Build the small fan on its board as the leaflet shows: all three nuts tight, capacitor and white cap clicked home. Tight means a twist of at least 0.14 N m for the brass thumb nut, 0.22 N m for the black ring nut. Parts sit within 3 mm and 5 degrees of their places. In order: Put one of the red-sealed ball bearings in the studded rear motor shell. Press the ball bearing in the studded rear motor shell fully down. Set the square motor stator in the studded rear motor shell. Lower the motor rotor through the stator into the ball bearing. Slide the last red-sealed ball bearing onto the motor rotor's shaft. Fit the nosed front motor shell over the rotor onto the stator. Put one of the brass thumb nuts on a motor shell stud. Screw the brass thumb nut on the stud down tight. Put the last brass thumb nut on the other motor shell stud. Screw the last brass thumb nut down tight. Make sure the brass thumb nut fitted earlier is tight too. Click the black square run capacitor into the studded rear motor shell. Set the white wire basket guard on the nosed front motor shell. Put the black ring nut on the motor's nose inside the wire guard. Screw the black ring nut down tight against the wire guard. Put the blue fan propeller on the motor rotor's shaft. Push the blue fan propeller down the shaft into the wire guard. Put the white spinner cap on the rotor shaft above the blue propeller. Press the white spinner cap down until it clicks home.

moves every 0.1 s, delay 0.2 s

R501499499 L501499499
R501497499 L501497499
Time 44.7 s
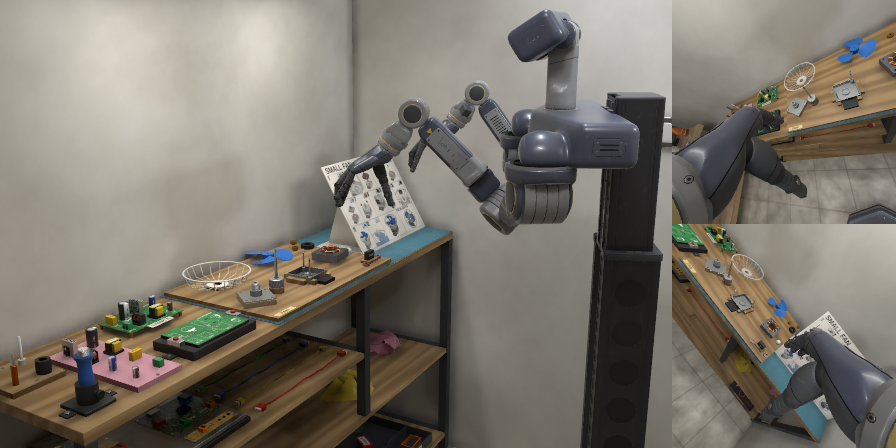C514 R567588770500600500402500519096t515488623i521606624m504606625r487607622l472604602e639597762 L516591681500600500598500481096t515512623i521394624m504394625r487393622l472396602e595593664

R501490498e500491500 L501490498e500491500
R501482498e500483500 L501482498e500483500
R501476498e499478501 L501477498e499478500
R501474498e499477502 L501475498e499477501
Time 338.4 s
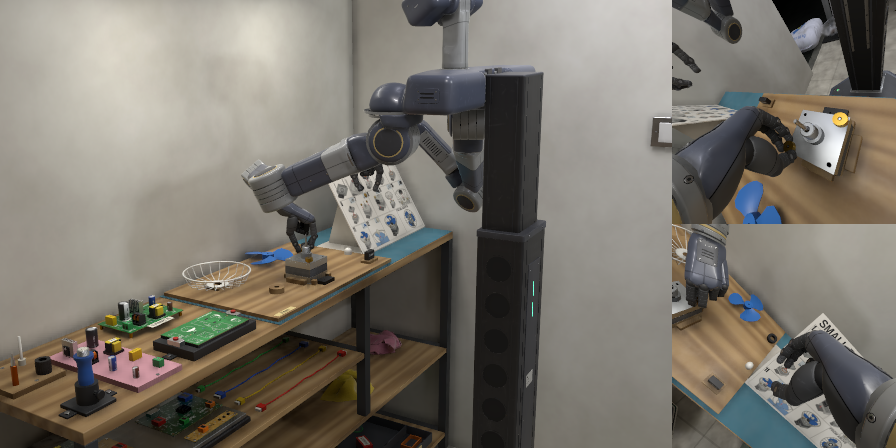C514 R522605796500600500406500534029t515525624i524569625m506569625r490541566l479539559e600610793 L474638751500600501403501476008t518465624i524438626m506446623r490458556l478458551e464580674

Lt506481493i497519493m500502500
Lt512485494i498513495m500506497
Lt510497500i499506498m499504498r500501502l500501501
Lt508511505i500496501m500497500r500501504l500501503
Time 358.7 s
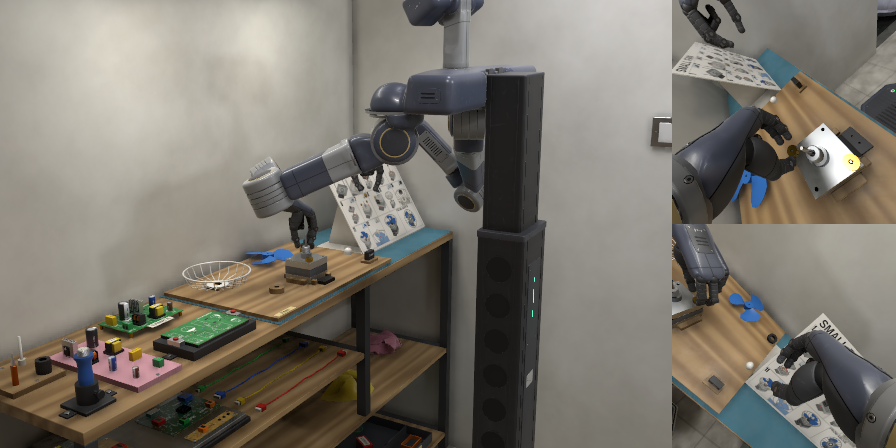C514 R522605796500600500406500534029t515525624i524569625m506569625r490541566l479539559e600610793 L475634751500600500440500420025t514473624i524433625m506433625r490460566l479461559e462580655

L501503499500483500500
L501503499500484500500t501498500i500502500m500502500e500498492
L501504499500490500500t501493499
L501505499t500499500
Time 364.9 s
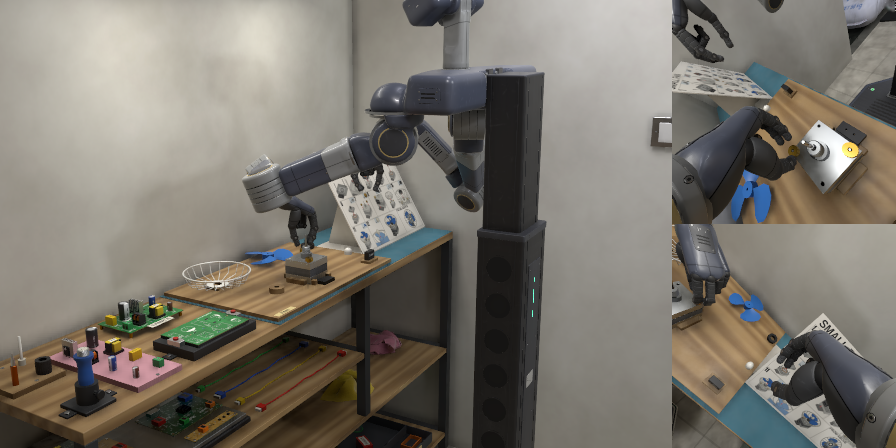C514 R522605796500600500406500534029t515525624i524569625m506569625r490541566l479539559e600610793 L475633750500600500424500434025t515473624i523433626m506433626r490460566l478461559e461578660

L501503499500482500500e500499488
L500503499500482500500
L500503499500482500500
L501503499500484500500t500498500i500502500m500501500
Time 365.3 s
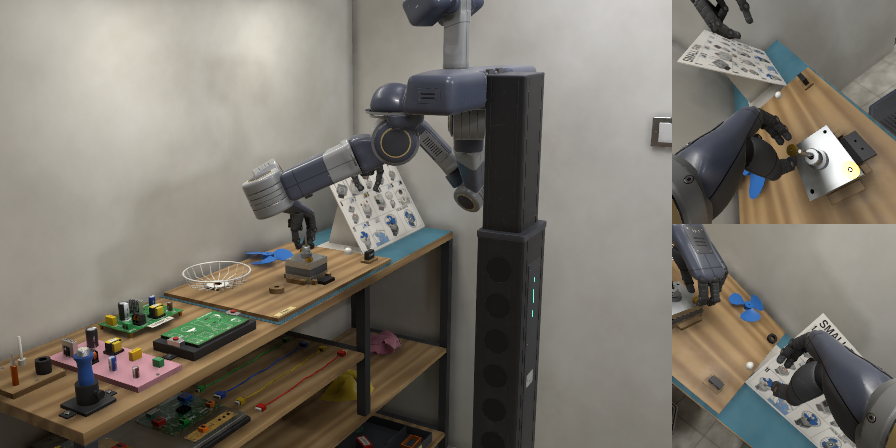C514 R522605796500600500406500534029t515525624i524569625m506569625r490541566l479539559e600610793 L475635750500600500449500414026t515473625i523433626m506433626r490460566l478461559e462579652

L501503499500490500500t500494499i500504499m500503499r500500499l501500499
L501505499t500498500i500502500m500502500r500500501l501500500
L501505499m500501500
L500503500i500499500
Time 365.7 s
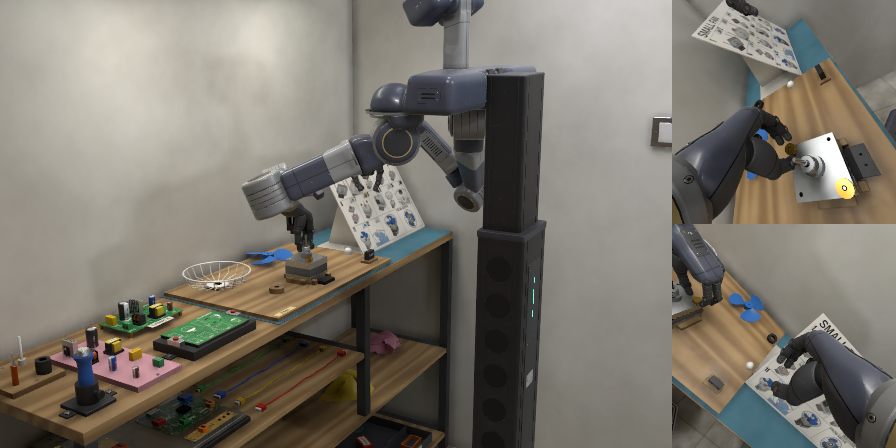C514 R522605796500600500406500534029t515525624i524569625m506569625r490541566l479539559e600610793 L475636750500600500466501406022t515471624i523435625m506434625r490460566l479461559e462580649

hold
Lt500501500
Lt500496500i500504500m500504500r500500499
Lt500496499i500501500m500502499
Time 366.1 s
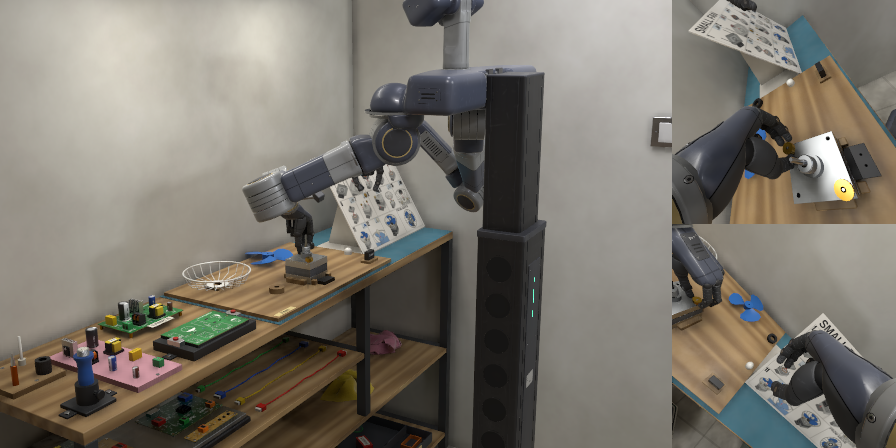C514 R522605796500600500406500534029t515525624i524569625m506569625r490541566l479539559e600610793 L475638751500600500466500406021t515471625i523435625m506435625r490460567l479461559e463581650

Lt501489497i500504499m500505498r500500497l500500498
Lt500497499i500501499m500501499r499500500l499500500
Lt501490497i499505499m500504499r500500499l500500499
Lt501483495i499509498m500507498r500500497l500499498
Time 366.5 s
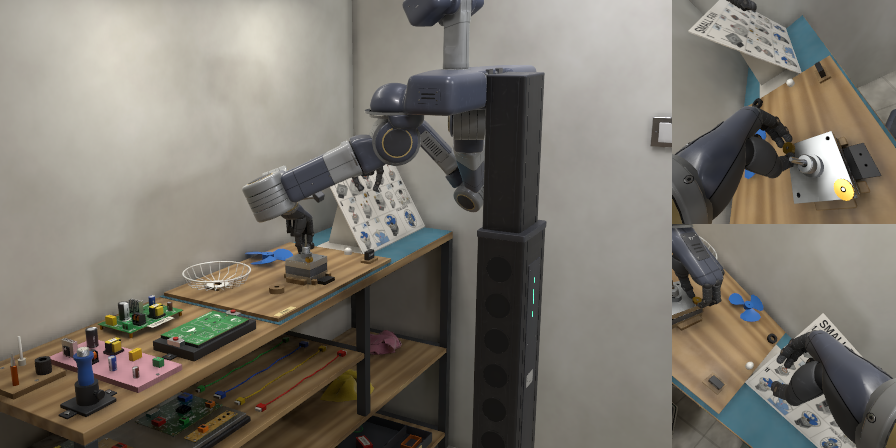C514 R522605796500600500406500534029t515525624i524569625m506569625r490541566l479539559e600610793 L475638750500600500466500406014t515467624i524437625m506439624r490460565l478461559e463581650

Lt502480493i499510497m500508497l501499497
Li499510497r500500497
Lt503483494r500500497l501499498
Lt502487496i498507498m499504499l500499498
Lr500500497l500500498
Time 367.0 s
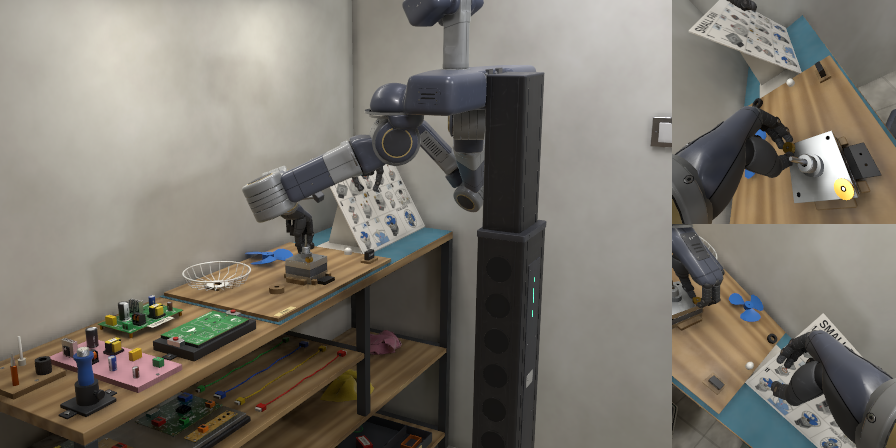C514 R522605796500600500406500534029t515525624i524569625m506569625r490541566l479539559e600610793 L474638750500600500466500406011t515466624i524439625m506441624r490460562l479460556e463581650

L502499499500503501500t502488496i498506498m500503499r500499497l500500498
L501500499500518501500t503487496i499507498l500499498
L501500499500534500500t502490497i499506498m500502499r500499498l500499498e498499523
L501500499500541500500r500499499
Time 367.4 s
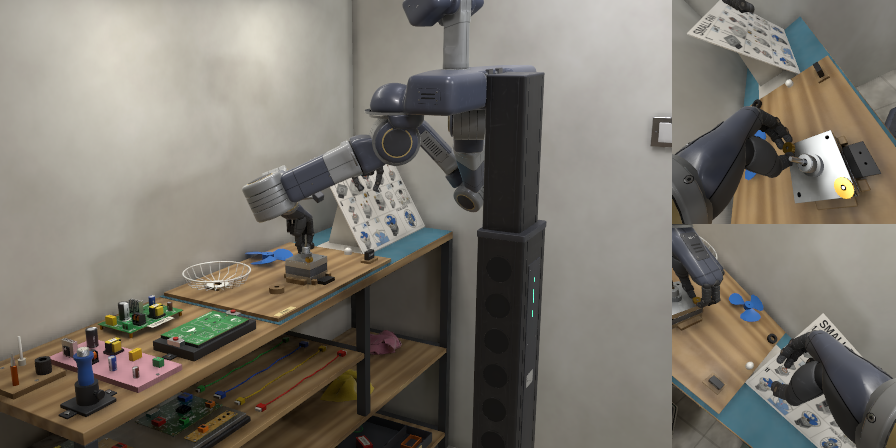C514 R522605796500600500406500534029t515525624i524569625m506569625r490541566l479539559e600610793 L475638750499600500455500411012t515466624i523438625m506441624r490459558l478459553e463581651

L502500499500543500500i499507498
L502499499500543500500t498488496i499509497m500503499r499499499e500492543
L502499498500540500500t497484494i499511496m500504498r499499499
L502499498500525500500t496483494m501505498r500499499
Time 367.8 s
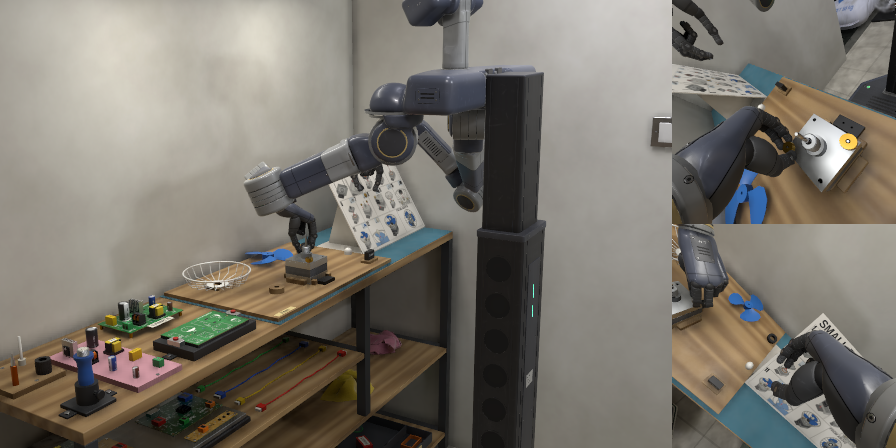C514 R522605796500600500406500534029t515525624i524569625m506569625r490541566l479539559e600610793 L475638751500600501415501448011t519466624i523438625m505441624r490458557l478459551e462580662

Li498510497
Lt496483494
Lt496484494
Lt496488496i499507498m500502499
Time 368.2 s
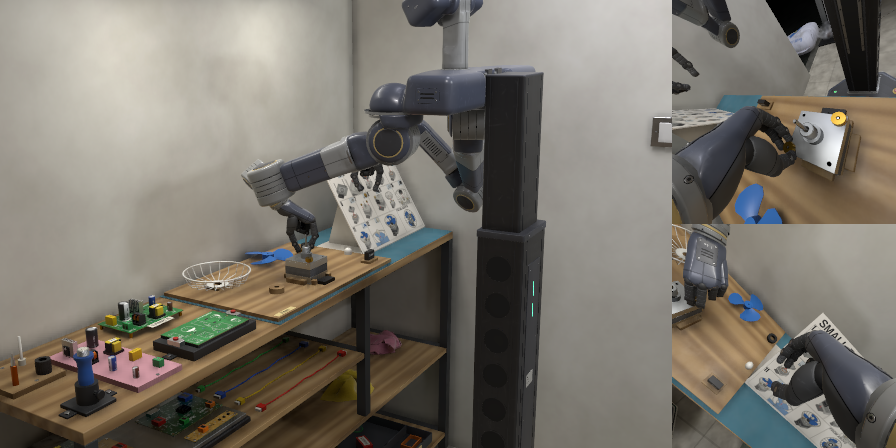C514 R522605796500600500406500534029t515525624i524569625m506569625r490541566l479539559e600610793 L474638751501600501403501475010t519466624i524438625m506443624r490457556l478459551e463578674

L502499497t499496499i500503499m500501500
Lt500501500i500499500m500499500
Lt500502500i500498500m500497500
Lt500502500i500496500m500496500
Lt500503500i500495500m500496500
Lt499505500m501492501r500500503l500501501
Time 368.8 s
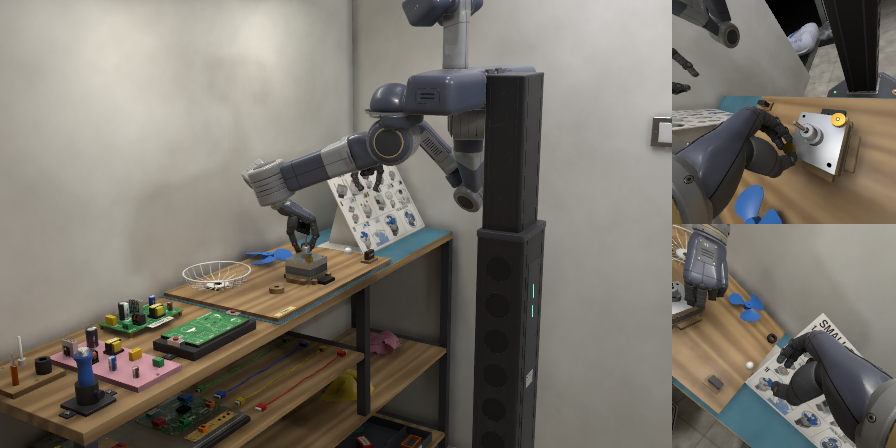C514 R522605796500600500406500534029t515525624i524569625m506569625r490541566l479539559e600610793 L475638751501600501403501476015t518469624i524437625m505441624r490457556l478459551e463577674

Lt498504500r500501504l500502505
Lt497503500r500502507l500501504
Lr500501504
L501498499r500500503l501500502
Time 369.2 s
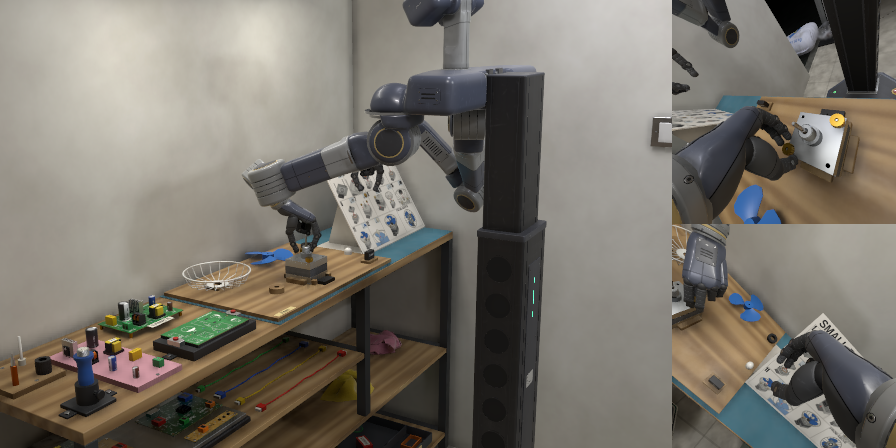C514 R522605796500600500406500534029t515525624i524569625m506569625r490541566l479539559e600610793 L475638751501600501403501475026t518473624i524432625m506433625r490458558l478460553e463578674

L501492499r500500502
L500486498l500500502
L500483498r500500502l500500502
L500483499e497490500
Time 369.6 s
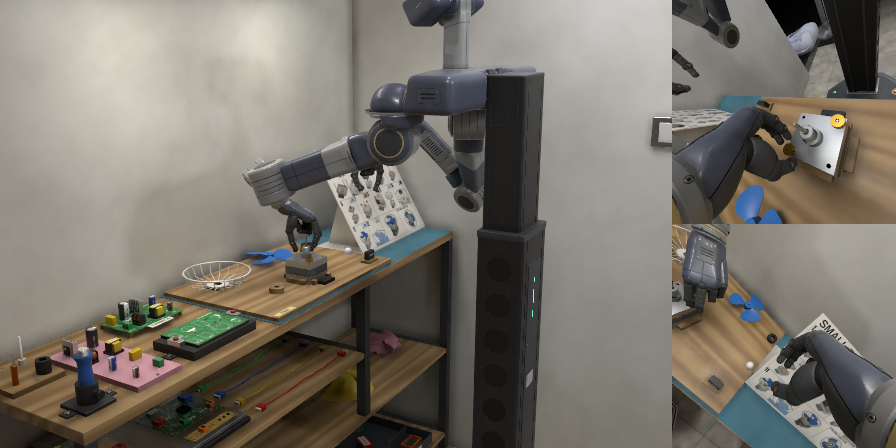C514 R522605796500600500406500534029t515525624i524569625m506569625r490541566l479539559e600610793 L475637751500600501403500475027t515474624i524432625m506432625r490459563l479460557e463577673

L500490499r500501502
L501497499l500500501
hold
Ll500501501
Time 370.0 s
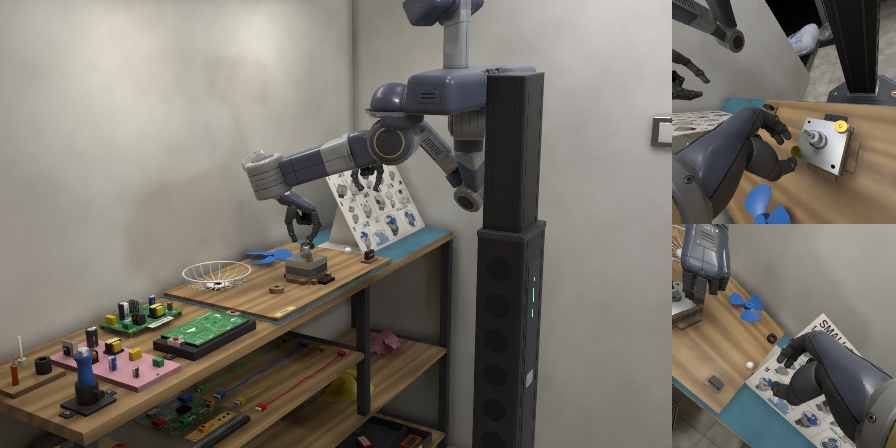C514 R522605796500600500406500534029t515525624i524569625m506569625r490541566l479539559e600610793 L475631750500600501403500475027t515474624i524432625m506432625r490459566l478460559e461574673

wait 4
Rt500499500i500502500m500499499
Rt500491501i499511502m499491494
Rt500478502i496524502m499478478
Rt500469500i495531499m500478463
Rt500473497i494524496m502488463
Ri495512497m501498476
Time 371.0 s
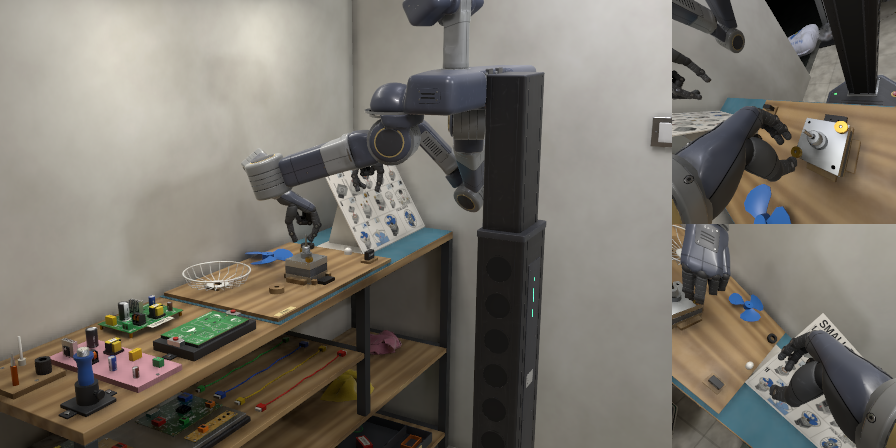C514 R522605796500600500406500534039t515515626i522582628m504557616r490541566l479539559e600610793 L475631751500600501403500475027t515474624i524432625m506432625r490460566l478461560e461574673

Rm500499489
Rm500499494
hold
Ri500501500
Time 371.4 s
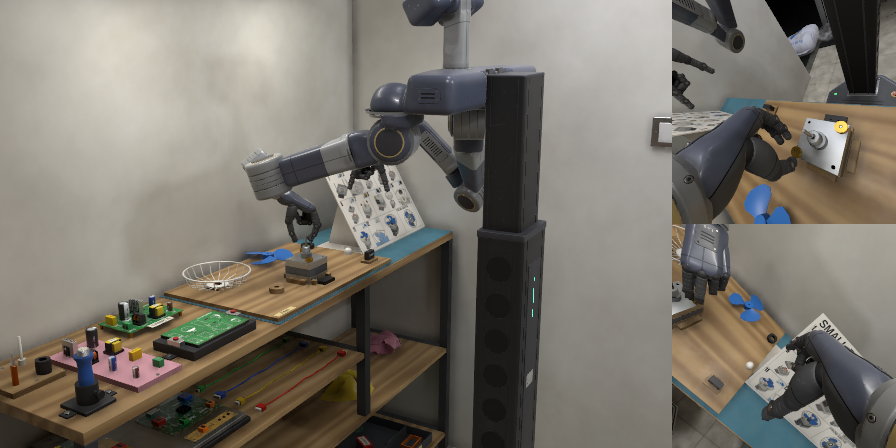C514 R522605796500600500406500534071t515489623i516604624m506545578r490541566l479539559e600610793 L475631751500600501403500475027t515474624i524432625m506432625r490460566l478461560e461574673

hold
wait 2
R501499490503494500500t500513502i499492502 L495494493500494500500
R501499480506488499500t500517502i499488502 L489488488500488500500
R500500475507485499500t500515501i500488501 L486484484500485500500
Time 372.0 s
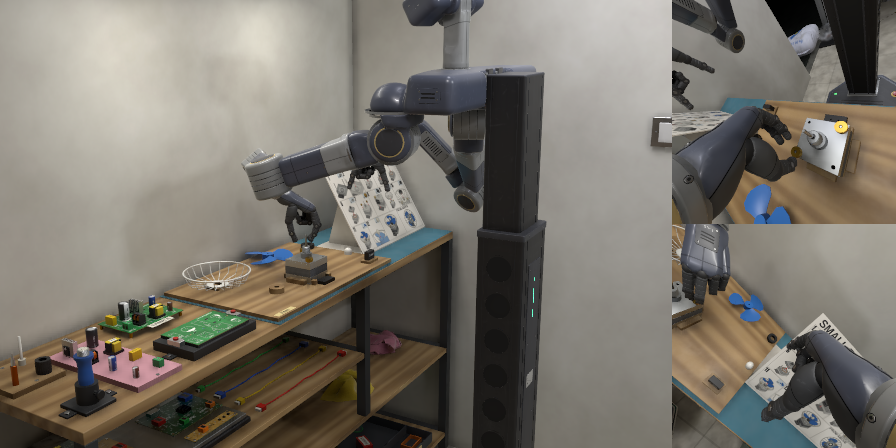C514 R522605796500600500406500534072t515488623i515606624m506544574r490541566l479539559e600610793 L475631751500600501403500475027t515474624i524432625m506432625r490460566l478461560e461574673

R500501475507484499500t500510500i500489500 L486484483500483500500
R501502478507483499500t500510500i500490500 L485484484500482500500e497494470
R501504480507483499500t500505500i500489500 L485484484500482500500e498492471
R501507483507484500500t500504500i500491500 L486484484500483500500
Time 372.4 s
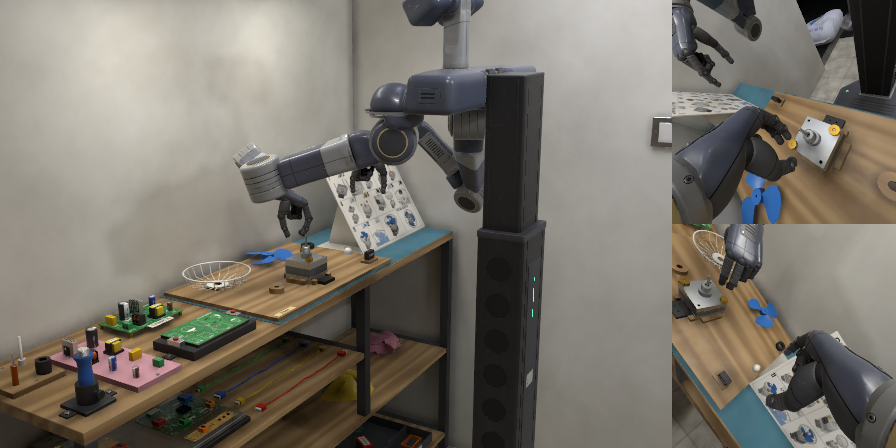C514 R522605787500599510401499514046t515506625i515591626m506544574r490541566l479539559e599610792 L469625745500600500411500455027t515474624i524432625m506432625r490460566l478461560e460573661

R502509485507484501500t500502500i500496500 L486484484500483500500
R503512487507484501500i500498500e514507485 L485484484500482500500
R502514490507484503500t500502500e519509479 L485484484500482500500
R502516492506484504500i500496500e523510472 L486484484500483500500
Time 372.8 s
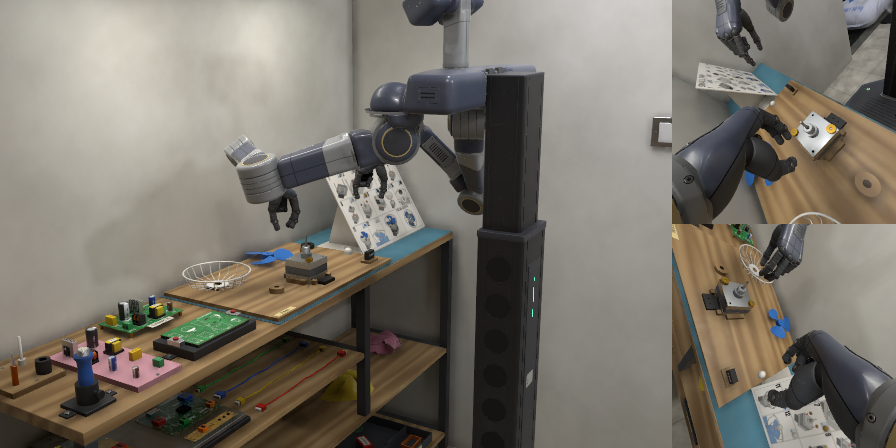C514 R522609779495597522401499485034t515513625i515579626m506544574r490541566l479539559e604613787 L461617737500600500429500430027t515474624i524432625m506432625r490460566l478461560e460570645

R502518495506484504500t501508499i501490499m500500498r500500498l500500499e526506471 L486484483500483500500
R502521497506484504500t500501500i500501500m500499500r500499500l500499500e530499477 L488486482500483500500
R502522498506484504500i500504500m500500501e535489491 L489488482500483501500
R503523499507484504500m500500501l500500501e537479505 L490490480500483501500
